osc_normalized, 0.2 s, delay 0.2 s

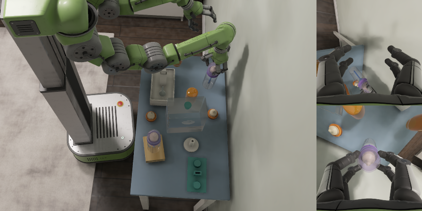R 657 -78 178, 1 0 -100, -34 94 -1, 38, tips 20 -27 145, 18 27 145, -18 26 144, -18 -27 145. L 653 167 207, 63 -9 -77, 77 -4 63, 85, tips 19 51 146, 18 -50 147, -18 -50 147, -18 50 147. Base. Camera 285 -808 1407, 6 41 -91, 99 -12 1

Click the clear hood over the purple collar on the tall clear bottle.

[0.005, 0.000, 0.024, 0.000, 0.000, 0.000, 0.63, 0.002, -0.007, 0.003, 0.000, 0.009, 0.009, 0.000, 0.010, 0.009, 0.000, -0.008, 0.005, 0.000, 0.000, 0.000, 0.000, 0.000, 0.000, -0.35, 0.000, 0.000, 0.000, 0.000, 0.000, 0.000, 0.000, 0.000, 0.000, 0.000, 0.000, 0.000, 0.000, 0.000, 0.000]
